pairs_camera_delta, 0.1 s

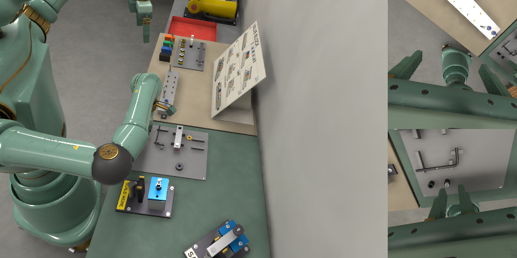R -171 3 904, -14 64 76, 2 77 -64, 23. L -193 -372 936, -13 63 76, 33 75 -57, 110. Base. Camera 1653, 13 -63 -76

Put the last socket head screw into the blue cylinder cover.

R: position x=-6 y=+1 z=+20 rotation rx=+1.2 ry=-3.9 rz=-4.7 | L: position x=+0 y=+0 z=+0 | base forward=+0 left=+0 turn_left=+0.0
